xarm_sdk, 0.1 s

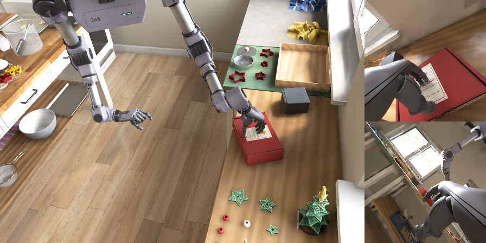R 77 21 -11, 38 62 -69, 1 74 67, 41, tips 15 8 124, 24 85 125, 5 44 74, -11 40 66, -27 38 60. L 366 495 84, 1 -16 -99, 2 -99 16, 50, tips 15 -13 124, 23 -78 125, 5 -79 125, -14 -80 121, -35 -80 109. Base. Camera 1277 104 1138, -71 7 -70, 19 98 -10
right.set_servo_cartesian([77.3, 20.9, -11.4, 135.9, 16.4, 164.2])
right.set_gripper_position(365)
right.move_thumb(14.8, 8.0, 124.2)
right.move_index(23.9, 84.5, 125.4)
right.move_middle(5.0, 43.9, 73.8)
right.move_ring(-11.3, 40.2, 65.9)
right.move_little(-27.1, 37.9, 59.7)
left.set_servo_cartesian([365.8, 495.3, 83.5, 170.8, -0.3, 1.2])
left.set_gripper_position(443)
left.move_thumb(14.8, -13.2, 124.4)
left.move_index(23.3, -77.5, 125.4)
left.move_middle(5.0, -78.9, 125.2)
left.move_ring(-13.7, -80.1, 121.5)
left.move_little(-35.1, -80.4, 109.3)
base.move(0.0, 0.0, 0.0)

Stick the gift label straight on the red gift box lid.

right.set_servo_cartesian([77.4, 19.6, -11.5, 135.9, 16.4, 164.3])
right.set_gripper_position(366)
right.move_thumb(15.0, 8.3, 124.2)
right.move_index(23.5, 83.8, 125.6)
right.move_middle(5.0, 44.0, 73.7)
right.move_ring(-11.4, 40.2, 65.8)
right.move_little(-27.2, 37.9, 59.7)
left.set_servo_cartesian([364.9, 496.2, 83.6, 170.0, -0.1, 1.1])
left.set_gripper_position(465)
left.move_thumb(14.8, -13.6, 124.4)
left.move_index(23.8, -80.2, 126.0)
left.move_middle(5.0, -80.2, 125.6)
left.move_ring(-14.1, -80.2, 121.5)
left.move_little(-35.6, -80.5, 109.3)
base.move(0.2, 0.0, 0.0)
